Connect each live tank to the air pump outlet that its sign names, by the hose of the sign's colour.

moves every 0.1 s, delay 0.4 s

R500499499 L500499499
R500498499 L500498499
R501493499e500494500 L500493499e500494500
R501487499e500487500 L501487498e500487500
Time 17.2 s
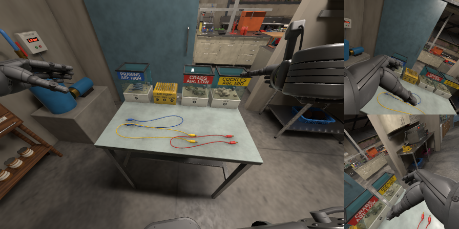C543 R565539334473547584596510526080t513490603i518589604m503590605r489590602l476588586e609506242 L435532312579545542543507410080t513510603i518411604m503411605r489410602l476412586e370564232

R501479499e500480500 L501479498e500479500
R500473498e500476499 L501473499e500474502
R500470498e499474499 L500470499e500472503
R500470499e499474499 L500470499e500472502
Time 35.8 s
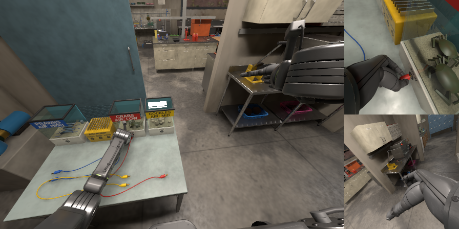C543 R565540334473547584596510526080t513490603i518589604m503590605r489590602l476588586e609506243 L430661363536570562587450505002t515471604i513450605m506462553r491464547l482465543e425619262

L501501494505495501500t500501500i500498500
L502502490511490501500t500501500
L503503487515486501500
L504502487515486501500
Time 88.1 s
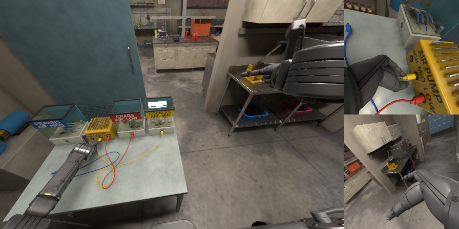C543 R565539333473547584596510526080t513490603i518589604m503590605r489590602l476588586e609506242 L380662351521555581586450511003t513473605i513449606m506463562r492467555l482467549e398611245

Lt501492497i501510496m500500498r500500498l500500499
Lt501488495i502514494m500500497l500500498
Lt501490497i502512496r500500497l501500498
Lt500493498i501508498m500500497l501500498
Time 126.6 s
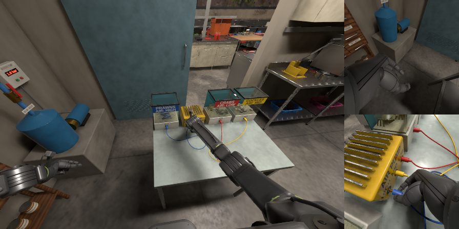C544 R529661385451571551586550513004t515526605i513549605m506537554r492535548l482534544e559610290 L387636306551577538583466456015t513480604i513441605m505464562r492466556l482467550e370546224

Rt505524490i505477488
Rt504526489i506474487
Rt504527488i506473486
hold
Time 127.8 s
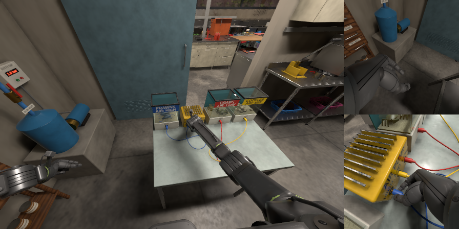C544 R529661386449570550585550517005t515525605i514549606m506538553r491536547l481535543e559610290 L387636306551577538583466456015t513480604i513441605m505464562r492466556l482467550e370546224

R500503487516514503500
R500502490512510502500t499500500i499503500m500499504r500500502l500500502
Ri500502500r500498505l501498504
Rm500498504r500499503l501498505
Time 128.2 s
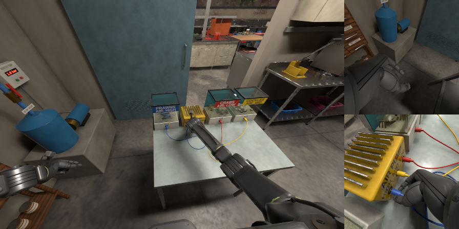C544 R529661385453565559586549514008t515524605i513552606m506538553r491536547l481535543e561614285 L387636306551577538583466456015t513480604i513441605m505464562r492466556l482467550e370546223

Rt499501500m500500505r501498503l500499503
Rr501498503
R501499499t499502500i500498500m500501504r500499504l501499503
Rt499504500i500496500
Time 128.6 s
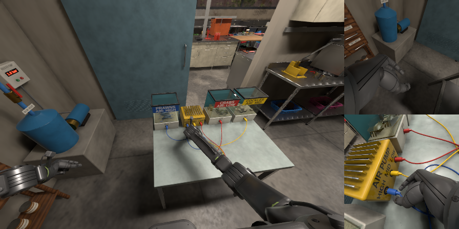C543 R529662382459556572586550511010t514523604i513555605m506536556r491535551l482534546e561617282 L387636306551577538583466456015t513480604i513441605m505464562r492466556l482467550e370546224

Rt500504500
Rt500504500i500496500
Rt500504500i500496500
R500499499t500504500i501496500
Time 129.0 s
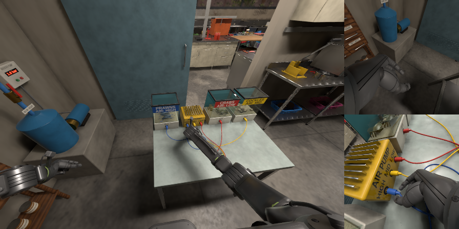C544 R529662382459556572586550511008t513524604i513554605m506536561r492533555l482533549e561617282 L387636306551577538583466456015t513480604i513441605m505464562r492466556l482467550e370546224

Rt500504500i501495500
R501499499t500504500i500496500
Rt500501500i500499500
Rt501507498i501493498m500500499r500501499l500500499
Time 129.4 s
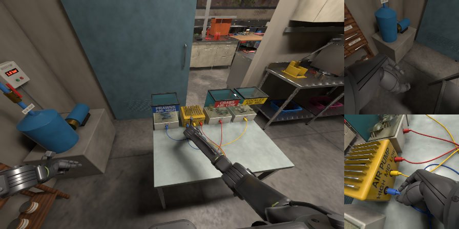C544 R529662382459556572586550511001t513529604i513549605m506537562r492533556l482533550e561617282 L387636306551577538583466456015t513480604i513441605m505464562r492466556l482467550e370546224

Rt501512496i502488496m500500497r500500498l500500498
Rt501513496i502487496r500500497
Ri502488495m500500497l501500498
R501499501i502487495m500500497r500500498l501500498
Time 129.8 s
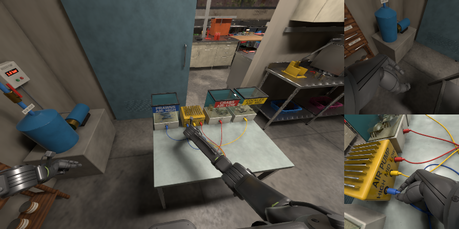C544 R529662382459556572586550511000t512531605i513548606m506537562r492534555l482533550e561617282 L387636306551577538583466456015t513480604i513441605m505464562r492466556l482467550e370546224

R501498503t501512496r500500498
R500497504m500500497r500500498l500500498
R499497505t502513496i503486495r500500498l500500498
R498498507m500500498r500500498
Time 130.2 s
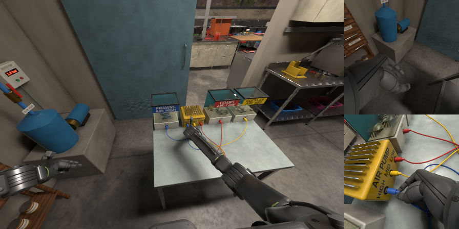C544 R529662382459556572586550511000t512532605i513547606m506537558r492533552l483533548e560617282 L387636306551577538583466456015t513480604i513441605m505464562r492466556l482467550e370546224

R498499509m500500498r500500498l500501498
R497498511
R496498512
R496498513m500501499r500501499l500501499
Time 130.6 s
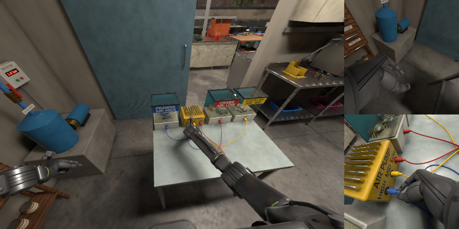C543 R529662384459556572586550511000t511533604i515548606m506537555r492533550l482533545e560616283 L387636306551577538583466456015t513480604i513441605m505464562r492466556l482467550e370546224

R496498514501499501500
hold
hold
Rt503510496i500487495r500501499
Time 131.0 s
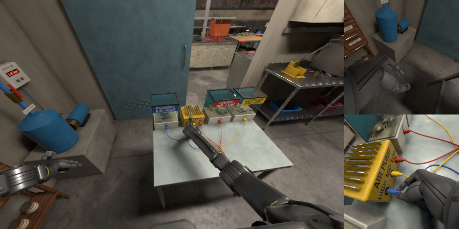C543 R528662385459557572586549510000t511534604i515548606m506537553r492533548l482534544e558616286 L387636306551577538583466456015t513480604i513441605m505464562r492466556l482467550e369546225

Rt503508497i500489496m500500501r499502500
hold
R497499508t504509497m500500502r500500501l500500501
R499499502t504501500i501497499r500499502l501499502
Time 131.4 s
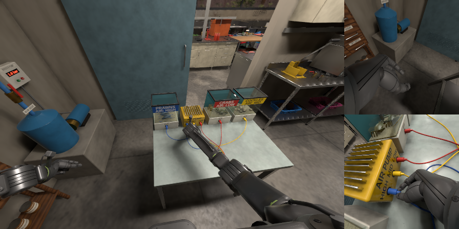C543 R528662386459556572586550510000t510533604i514548606m506538553r492534548l482534543e558615286 L387636306551577538583466456015t513480604i513441605m505464562r492466556l482467550e369546225

R502498496t503486501i500512500m500498504r500499503l501499504
R505492489500498500500t503476500i500522499m499499507r500499506l500499503
R508485480499496499500t501477500i500523499
R510478468498491498500r500499504l500500501e537506480
R510476458497485498500i500505500m500500502r500500502l500500501
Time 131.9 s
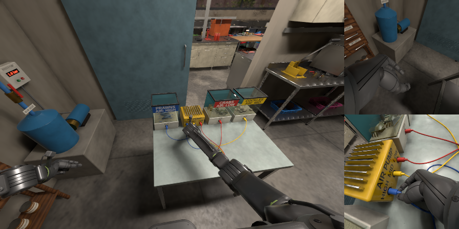C543 R528661385459556572586550511000t511532604i513549606m506538555r492535549l482534545e558616285 L387636306551577538583466456015t513480604i513441605m505464562r492466556l482467550e369546225

R509478451496481496500l500500501
R508481447495479495500l500500501
R507484445495479494500l500500501e547492474
R506486444495479494500l501500501e547487475
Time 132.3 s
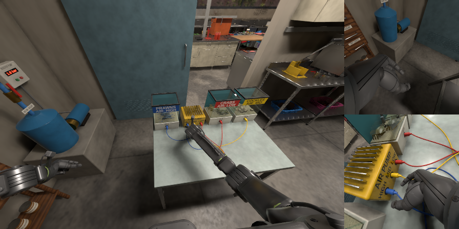C544 R531656377455558568586549516034t513508605i513572605m505537562r492534555l482533547e570618277 L387636305551577538583466456015t513480604i513441605m505464562r492466556l482467550e370546223

R506487443495479493500
R507487443496479492500l501500501
R507487444497479492500
R506487446497479492500
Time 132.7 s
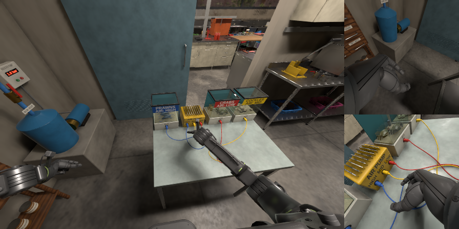C544 R533650359444564553583545533035t513506605i513572606m505536563r492534556l482533549e586616267 L387636306551577538583466456015t513480604i513441605m505464562r492466556l482467550e370546224

R505486451498482492500e533475485
R504486460498485493500
R503490474499490496500
R502495487
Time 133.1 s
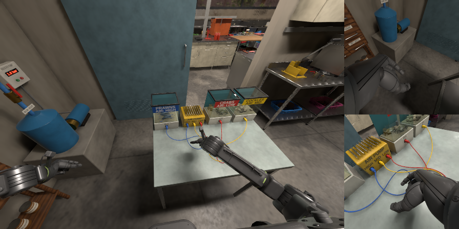C543 R535645339440572535577539551035t513506605i513572606m505536563r492534556l482533550e600610259 L387636306551577538583466456015t513480604i513441605m505464562r492466556l482467550e370546224

hold
hold
hold
hold
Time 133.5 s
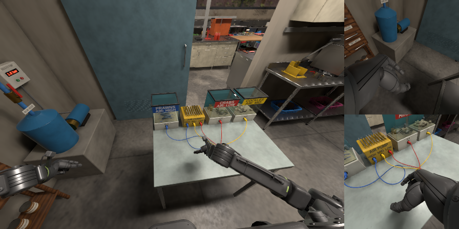C543 R536642326441577524570534563035t513506605i513572606m505536563r492534556l482533550e607604256 L387636306551577538583466456015t513480604i513441605m505464562r492466556l482467550e369546224

hold
hold
hold
hold
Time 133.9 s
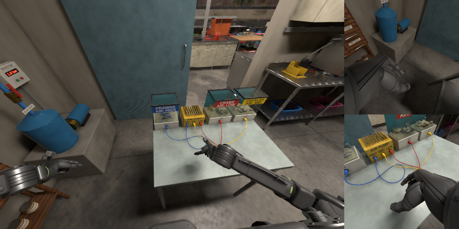C543 R536641326440577524569534563035t513506605i513572606m505536563r492534556l482533550e607603256 L387636306551577538583466456015t513480604i513441605m505464562r492466556l482467550e370546224

hold
hold
hold
hold
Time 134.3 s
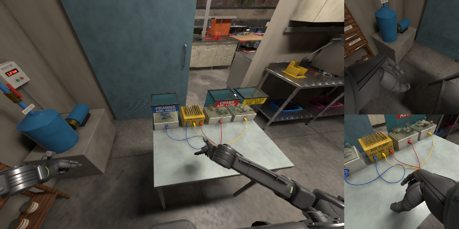C543 R536641326440577524569534563035t513506605i513572606m505536563r492534556l482533550e607603256 L387636306551577538583466456015t513480604i513441605m505464562r492466556l482467550e370546224

hold
hold
hold
hold
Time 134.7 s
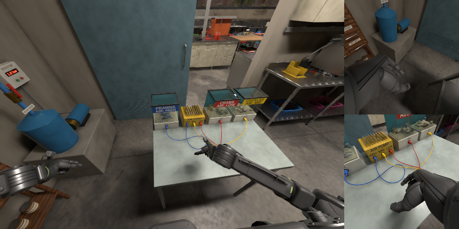C543 R536641326440577524569534563035t513506605i513572606m505536563r492534556l482533550e607603256 L387636306551577538583466456015t513480604i513441605m505464562r492466556l482467550e370546224

done
